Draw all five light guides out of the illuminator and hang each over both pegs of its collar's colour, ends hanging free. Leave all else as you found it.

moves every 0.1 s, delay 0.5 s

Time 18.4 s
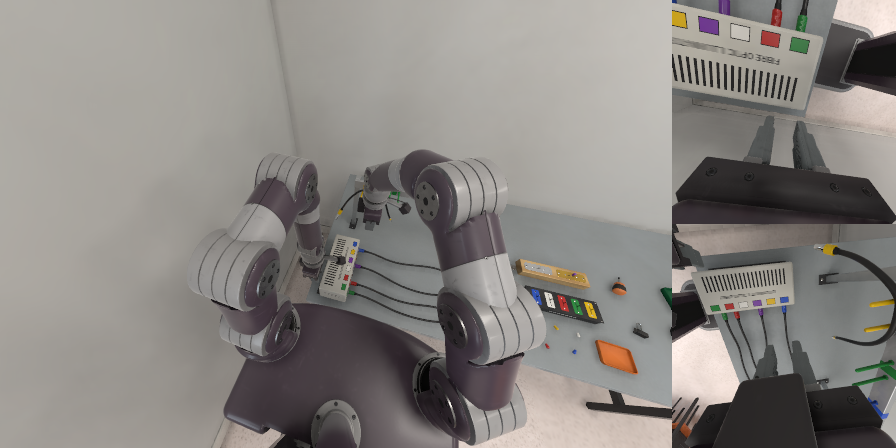C555 R528657355502600507520493598024e539556300 L480696327500600500473500404028e478569318

R515532468500504500500 L516500494
R515532468500504500500 L527500491
R516533467500504500500 L537500489
R516533467500504500500e504511506 L543500487e530503482
R516532468500504500500e508524515 L544500486e527504476
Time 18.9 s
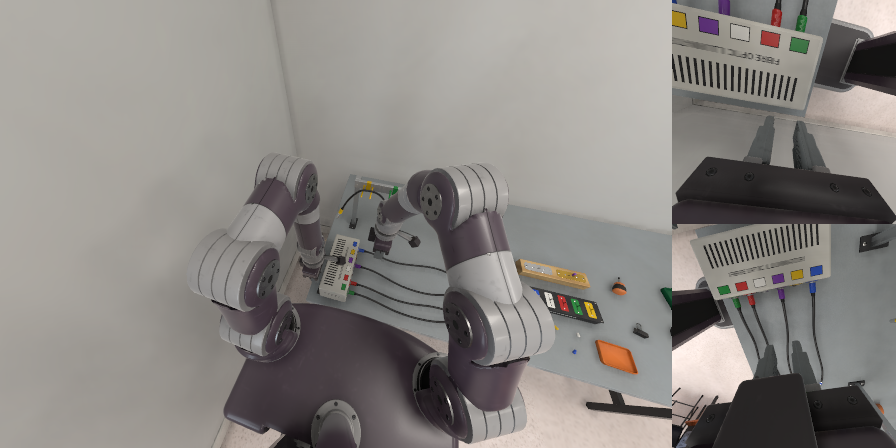C555 R536675338500600500528500596024e543560302 L480696327500600500473500404028e478569318

R514532468500504500500e509527518 L543502487e525507478
R514532469500504500500 L542507488
R512527474500503500500 L533512489
R509519481501502500500 L522514492
R504511488 L511511496
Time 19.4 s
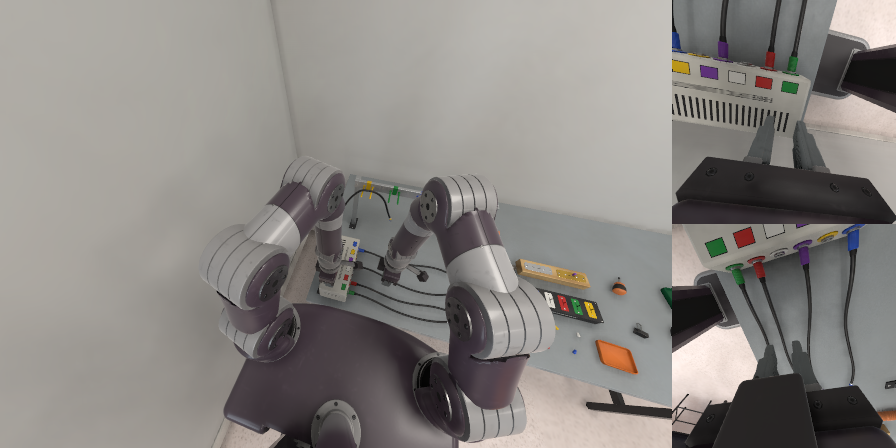C555 R544694321500600500535500594024e546569306 L496696322500600500473500404028e491569314

R501503495500501500500
L500500498
R499499499
hold
R500508499500499499500 L500506500
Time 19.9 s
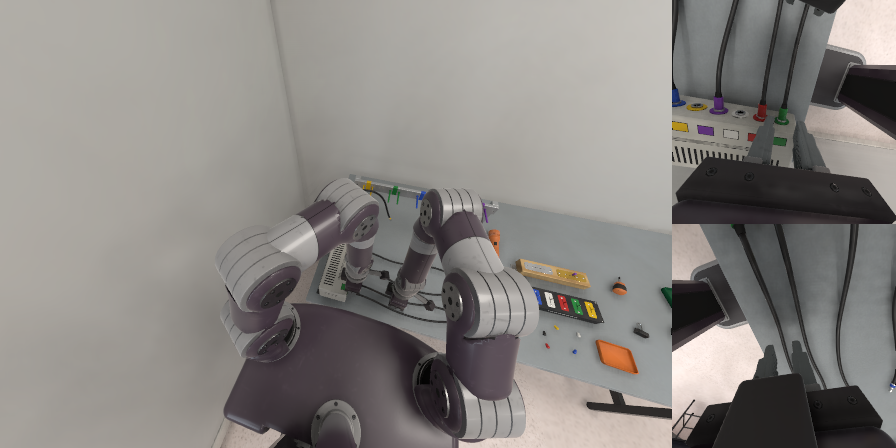C555 R551710307500600500541500591024e551583313 L514701318499600500473500404028e503576307

R500520500500497500500 L500517499
R500526499500497500500 L500524499
R501524499500497500500 L500524499
R500520499 L500520499
R499516499 L500517499
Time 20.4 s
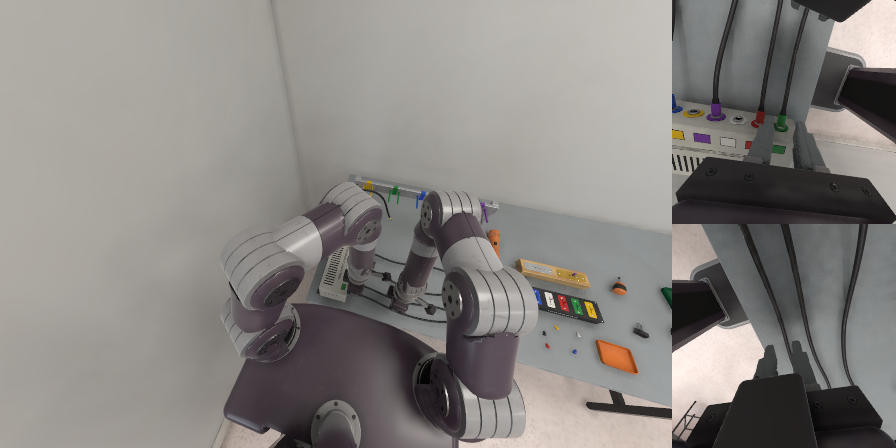C555 R552711306499600500542500591024e552585314 L515702317500600500473500404028e505577307

R499510498 L499512499
L499505499
hold
hold
hold
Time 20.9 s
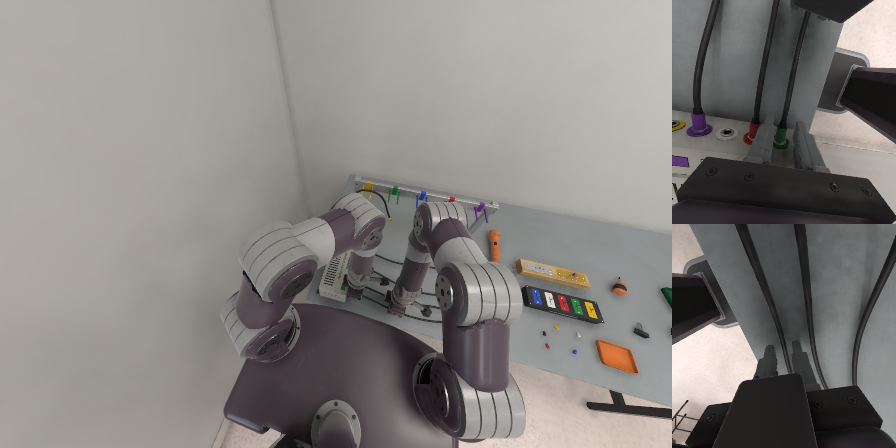C555 R552722306500600499538501593024e552597316 L515713317499600499473499404028e508587310

hold
hold
R499499500
hold
hold
R499500500500500500476 L500499499500500500472
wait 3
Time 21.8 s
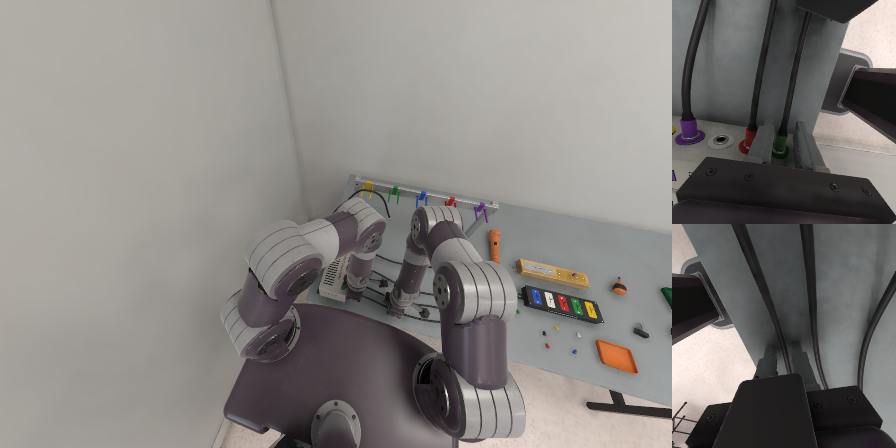C555 R552726306500600499538501593024e552600317 L515717317500600500473500404028e509591311

hold
R500499499
hold
R505498498 L504499497
R512497495 L511499494
R517496493 L518499492
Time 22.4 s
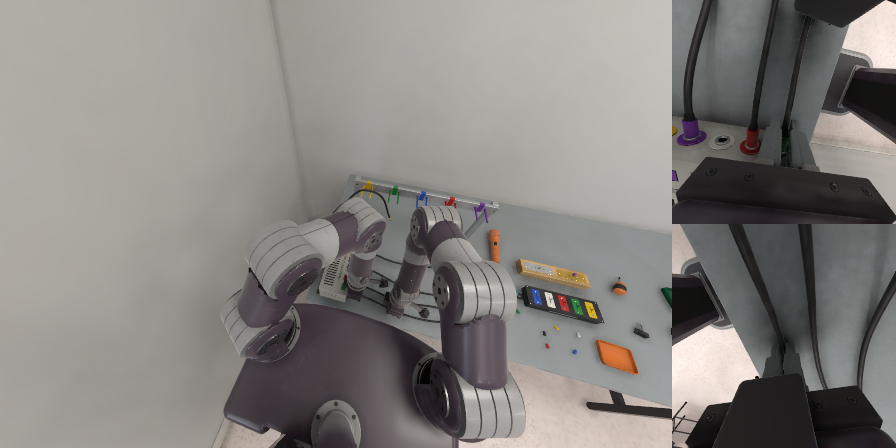C555 R552726306500600499538501593007e552600317 L516717317500600500473500404013e509590311

R520496493 L520499492
R519497494 L518505492
R515498495 L514513494
R510499497 L509518497
R506499499 L505520499
R503499500 L502515500
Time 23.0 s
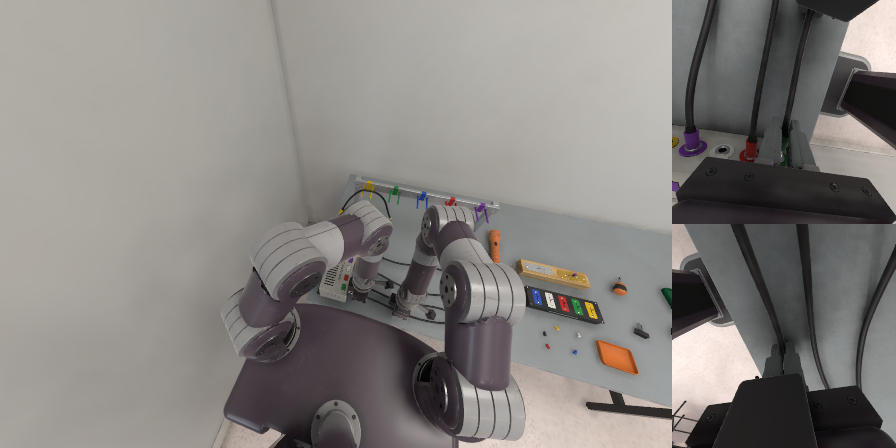C555 R558724304499600499538501593007e558599316 L521717315500600500473500404013e512591309

L501506499
R499499499501500500500
R499499499 L499499499
hold
L499500500500500500515
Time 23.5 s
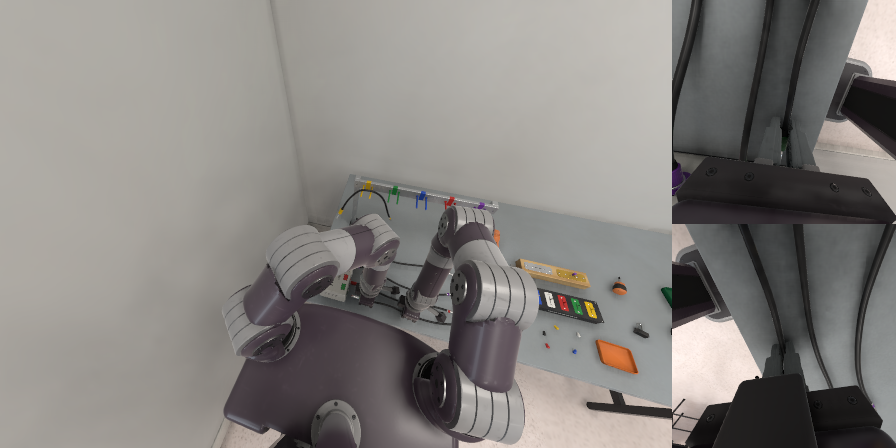C555 R564724303500600499538501593007e567599315 L526725314499600499473499404013e517598307

hold
hold
hold
R499498499 L499497499
R499488500 L500487499
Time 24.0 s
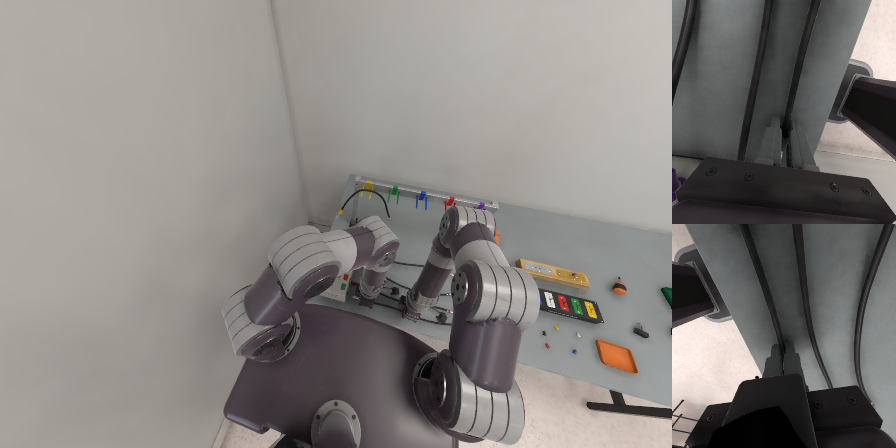C555 R565724303500600500538500593007e567599315 L526726314500600500473500404013e517600307

R499476500 L500473499
R499464500 L499460499
R500455500 L498451499
R500451500 L493449504
R499450500 L485452510
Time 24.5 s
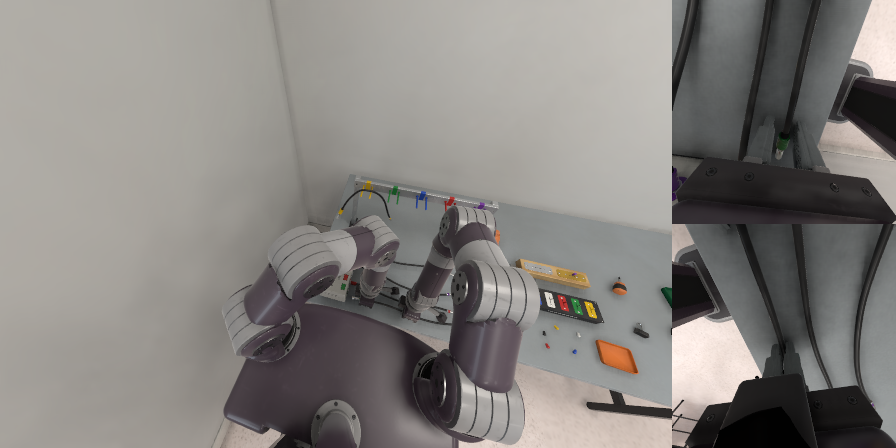C555 R564723303500600500538500593007e567599315 L526725314500600500473500404028e517600307

R499450500 L473465519
R499450501 L463479527
R499450502 L458491532
R499451503 L456499533
R498452508499500500500e489462463 L455502532e469503521
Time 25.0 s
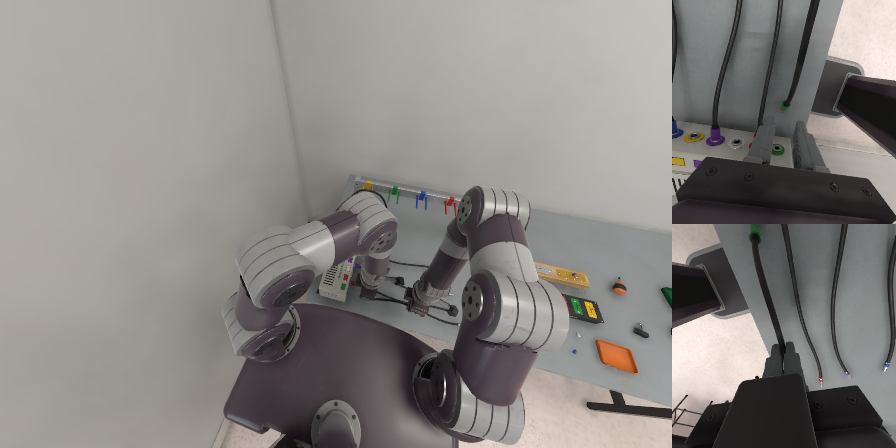C555 R565701303500600501538500593007e566578309 L525702315500600500473500404028e511580305

R496453513e488469462 L456502531
R494456520499499500500e489477471 L464501526
R493461528500498500500e490484482 L473501519
R491469535500496500500e492494494 L485501510
R489475540500494500500
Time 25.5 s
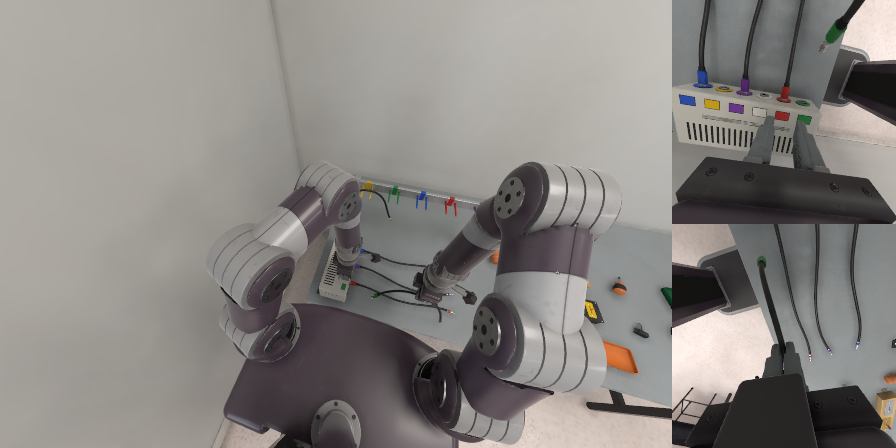C555 R564675304500600500538500593007e562552292 L505694330501600499473499404028e495570313

R488482543501494500500
R488488545502494500500 L499499500501500500500
R487493546504494500500
R487495546506495499500
R487496546508495498500
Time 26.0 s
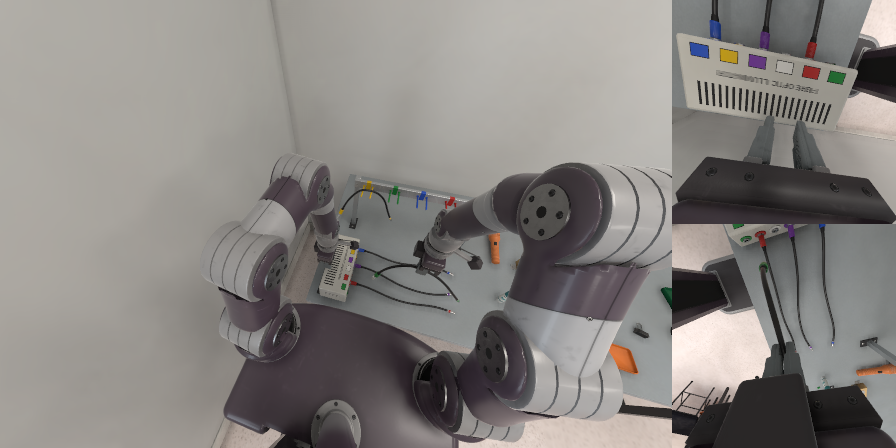C555 R561654318500600500533500594007e557540279 L491695341500600499473499404028e483571321

R487496547509495498500
R487496547509495497500
R488496545509495497500
R489496537509495497500
R492497526508497498500
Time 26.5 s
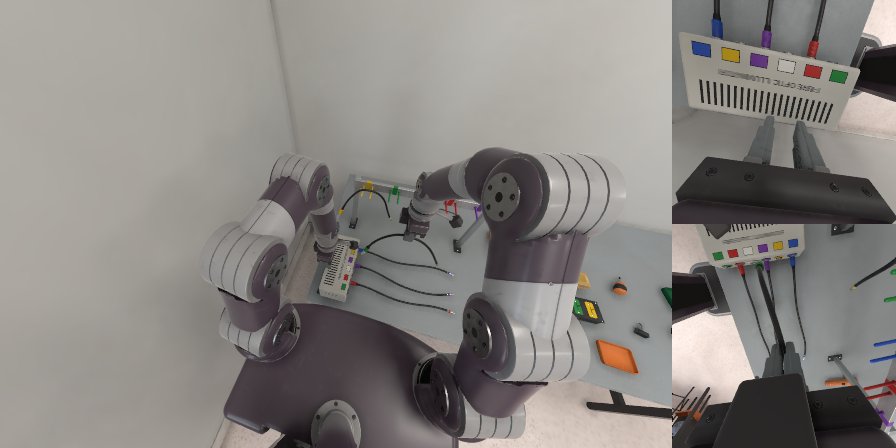C555 R554649343502600505523495597007e553545288 L491695341500600500473500404028e483571321

R496497514506498499500
hold
hold
hold
hold
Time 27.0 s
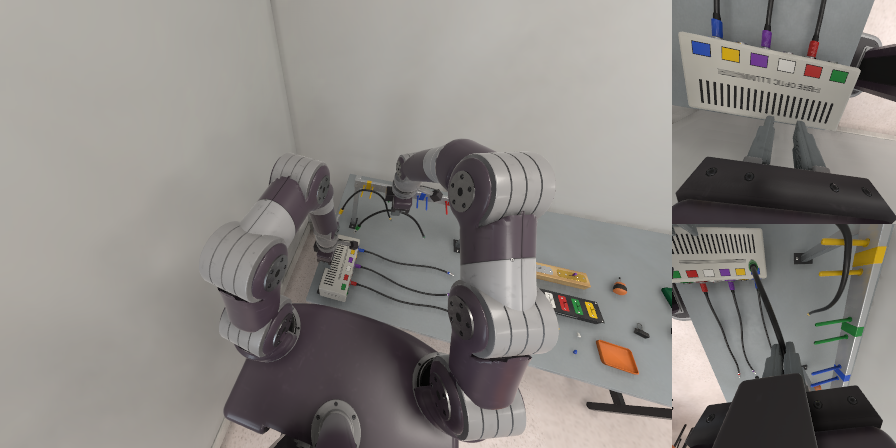C555 R547647366506598519513480597007e549552297 L491695340500600500473500404028e483571320

hold
hold
R501500498
hold
hold
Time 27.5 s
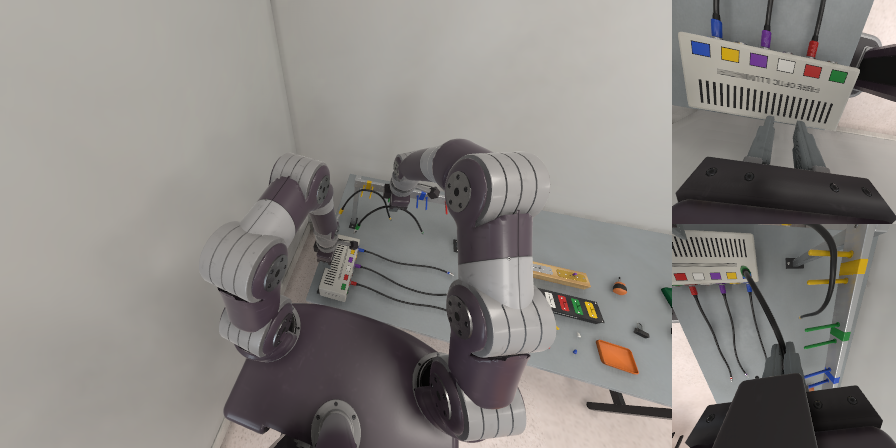C555 R546647368506597523512476596007e548552298 L491695341500600500473500404028e483571321

hold
hold
hold
R503501508
R505503518
